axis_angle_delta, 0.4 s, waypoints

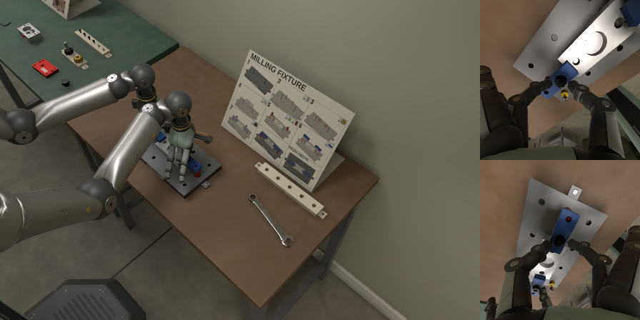R 631 -95 95, -1 0 -100, -88 -47 1, 24, tips 0 -22 145, 23 101 131, 0 20 147, -23 101 130. L 631 66 94, 0 -1 -100, -76 -65 1, 25, tips 0 22 145, 23 -101 130, 0 -20 146, -23 -98 133. Base. Camera 182 -778 1158, 42 42 -81, 70 -71 0

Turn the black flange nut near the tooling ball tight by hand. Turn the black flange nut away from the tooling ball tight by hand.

right position: 0.0 -0.1 0.0; rotation: 0.01 0.00 1.00 51.2; gripper: 2.5; thumb: 0.0 0.0 0.0; index: 0.0 0.1 -0.1; middle: 0.0 -0.1 0.0; ring: 0.0 0.3 -0.3
left position: -0.1 0.0 0.0; rotation: 0.01 0.01 1.00 50.7; gripper: 2.4; thumb: 0.0 0.0 0.0; index: 0.0 -0.1 -0.1; middle: 0.0 0.0 0.0; ring: 0.0 -0.4 -0.4
base: 0.0 0.0 0.0
